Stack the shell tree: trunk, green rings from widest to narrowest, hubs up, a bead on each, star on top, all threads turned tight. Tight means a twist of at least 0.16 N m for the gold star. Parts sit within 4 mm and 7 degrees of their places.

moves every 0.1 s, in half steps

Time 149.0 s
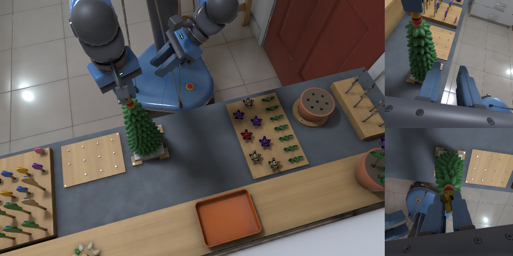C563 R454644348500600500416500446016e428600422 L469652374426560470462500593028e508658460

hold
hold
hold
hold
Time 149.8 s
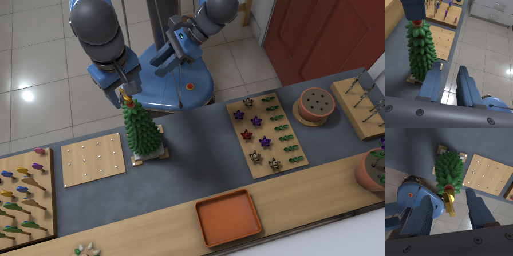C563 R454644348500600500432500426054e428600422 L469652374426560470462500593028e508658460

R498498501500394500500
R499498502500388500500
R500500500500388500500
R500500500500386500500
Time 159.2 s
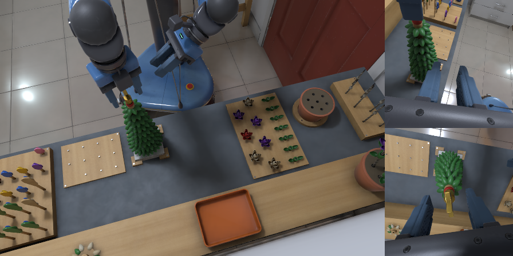C563 R454644348501600500576500565054e427601422 L469652374426560470462500593028e508658460

R500500500498386501500
R500498500498388501500
R501498502501388502500
R501500502501386502500
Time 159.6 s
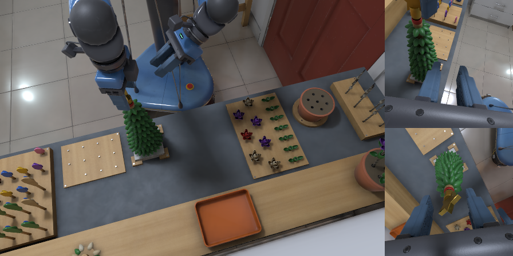C563 R454644348500600500499500600054e428600422 L469652374426560470462500593028e508658460

R500500500500386500500
R500500500500386500500
R498498501500386500500
R500498500500386500500
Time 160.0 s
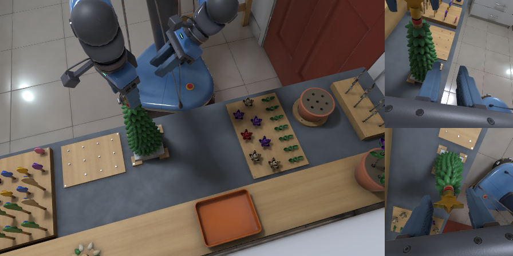C563 R454644348500600500423500563054e428600422 L469652374426560470462500593028e508658460

R500498500500390500500
R500500500500402500500
R500500500500422500460
R500498500499456498460
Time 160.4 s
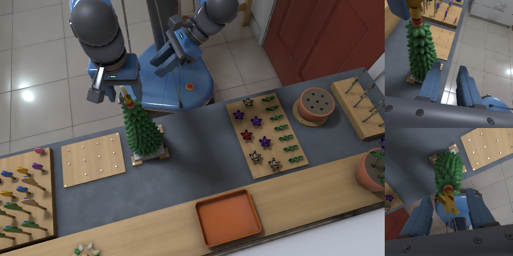C563 R454644348500600500400500495054e428600422 L469652374426560470462500593028e508658460

R501498502499486498460
R499500502500498500500
R500500500500500500460
R500500500500500500462
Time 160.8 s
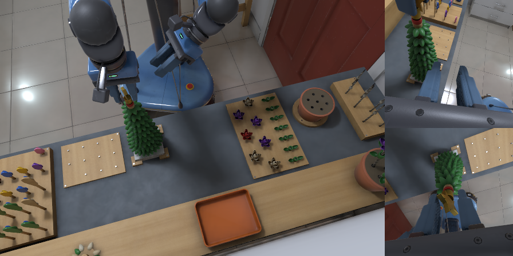C563 R454644348500600500401500488023e427601422 L469652374426560470462500593028e508658460

hold
hold
hold
hold
R498500501500532500500
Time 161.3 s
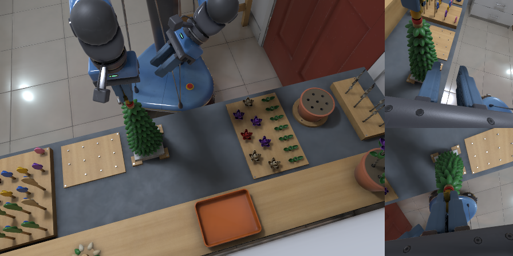C563 R454644348500600500401500488008e428601422 L469652374426560470462500593028e508658460

R498500501500568500500
R500500500500592500500
R500500500500606500500
R498500501500612500500
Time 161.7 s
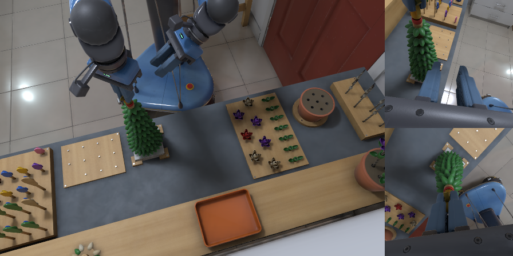C563 R454644348500600500414500551008e428601422 L469652374426560470462500593028e508658460

R498500501500614500500
R498500501500614500500
R498500501500614500500
R500500500500614500500
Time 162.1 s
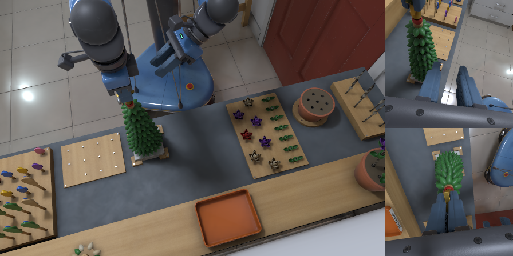C563 R454644348500600500484500599008e428601422 L469652374426560470462500593028e508658460

R500500500500614500500
R498500501500614500500
R498500501500614500500
R498500501500614500500
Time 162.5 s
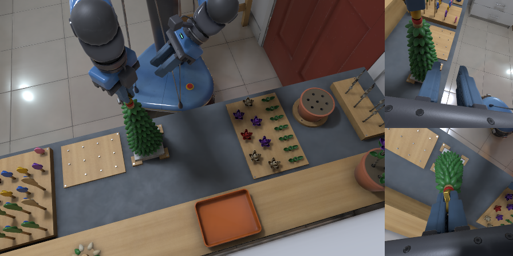C563 R454644348500600500557500582008e428600422 L469652374426560470462500593028e508658460

R498500501500614500500
R498500501500614500500
R500500500500614500500
R500500500500614500500
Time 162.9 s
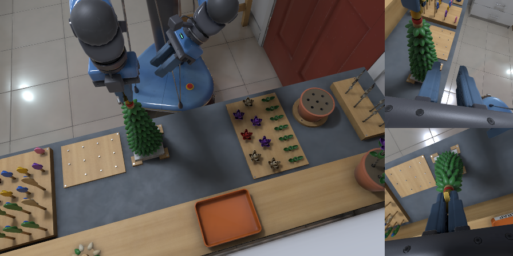C563 R454644348500600500600500498008e428600422 L469652374426560470462500593028e508658460

R498500501500614500500
R498500501500614500500
R498500501500614500500
R498500501500614500500
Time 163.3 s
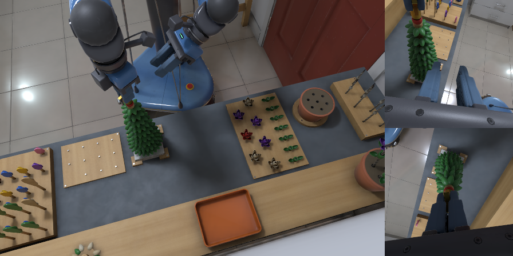C563 R454644348500600500563500422008e428600422 L469652374426560470462500593028e508658460

R498500501500614500500
R500500500500614500500
R500500500500614500500
R498500501500614500500
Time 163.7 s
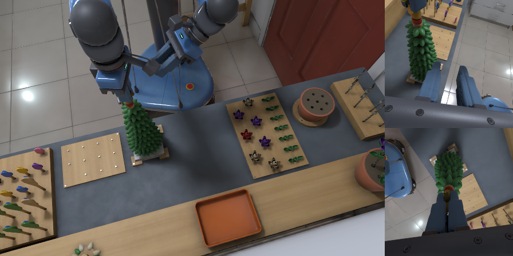C563 R454644348500600500480500402008e428600422 L469652374426560470462500593028e508658460

R498500501500610500500
R498500501500598500500
R500500500500578500540
R500500500500546500540
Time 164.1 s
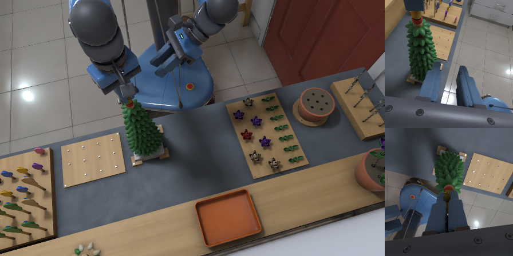C563 R454644348500600500420500441008e427601422 L469652374426560470462500593028e508658460

R500500500500516500540
R498500501500502500540
R498500501500498500540
hold
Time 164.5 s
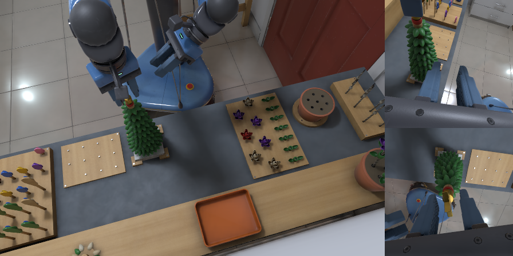C563 R454645348500600500416500446043e427601422 L469652374426560470462500593028e508658460

hold
hold
R502498501500496500500
R500498500500468500500
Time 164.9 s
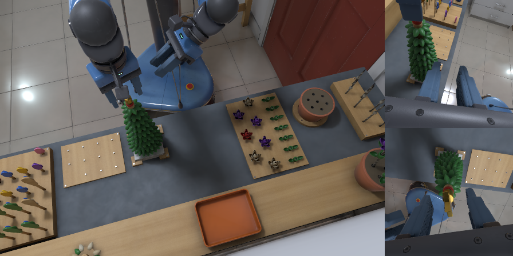C563 R454645348500600500417500445054e427601422 L469652374426560470462500593028e508658460

R500500500500436500500
R500500500498410501500
R500498500498394501500
R501498502500388500500
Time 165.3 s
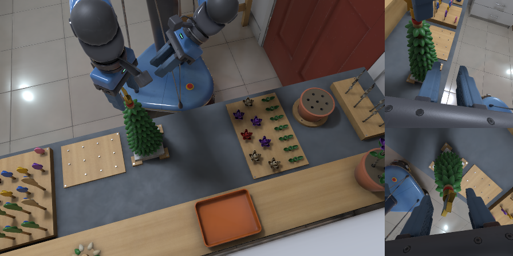C563 R454644348500600499466499406054e428601422 L469652374426560470462500593028e508658460

R501500502500386500500
R500500500500386500500
R498500501501386502500
R498500501501386502500
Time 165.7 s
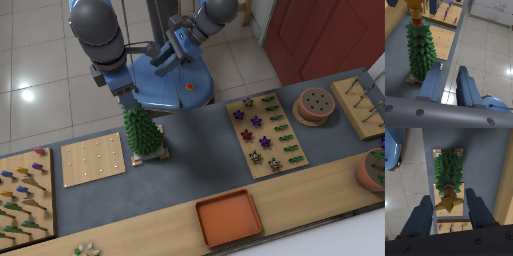C563 R454644348500600500551500414054e428601422 L469652374426560470462500593028e508658460

R501500502500386500500
R500498500500386500500
R500498500500386500500
R500500500500388500500
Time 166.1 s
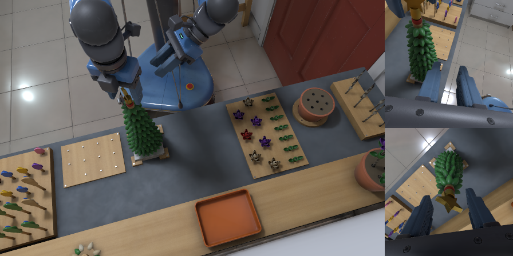C563 R454644348500600500599500484054e428601422 L469652374426560470462500593028e508658460

R500500500500388500500
R500500500500386500500
R501498502500386500500
R501498502500386500500
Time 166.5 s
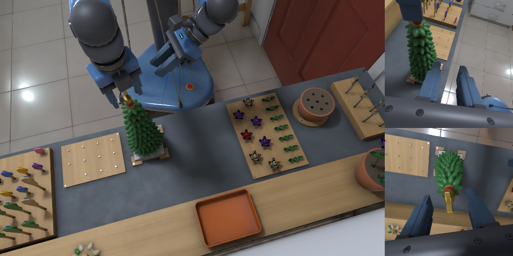C563 R454645348500600500576500565054e427601422 L469652374426560470462500593028e508658460

R500500500500386500500
R500500500498386501500
R500498500498386501500
R501498502501386502500
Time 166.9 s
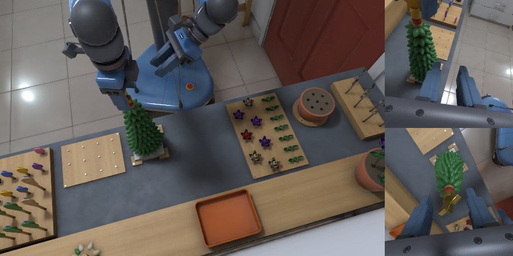C563 R454645348500600500510500600054e428601422 L469652374426560470462500593028e508658460

R498500501501388502500
R500500500500386500500
R500498500500386500500
R500498500500386500500
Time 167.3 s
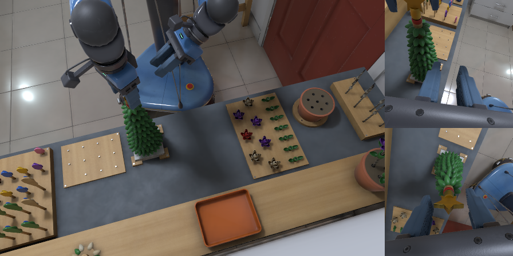C563 R454645348500600500430500571054e428600422 L469652374426560470462500593028e508658460

R500498500500388500500
R500500500500402500500
R501500502500422500460
R501500502499456498460
